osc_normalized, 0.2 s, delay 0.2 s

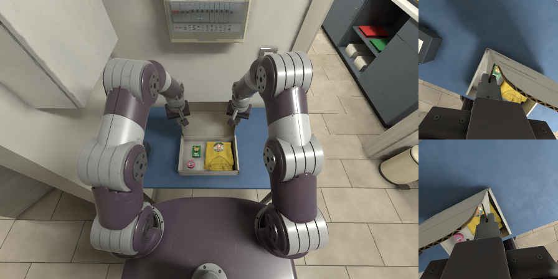R 527 -128 249, 14 -4 -99, -27 -96 0, 2. L 525 136 249, 14 4 -99, 26 -97 0, 2. Base. Head 0 58. Camera 13 0 912, 53 0 -85, 0 -100 0

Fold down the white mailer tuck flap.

[0.008, 0.019, 0.000, 0.013, 0.001, -0.159, 1.00, 0.014, -0.018, 0.001, 0.000, 0.000, 0.147, 1.00, 0.000, 0.000, 0.000, 0.000, 0.000]
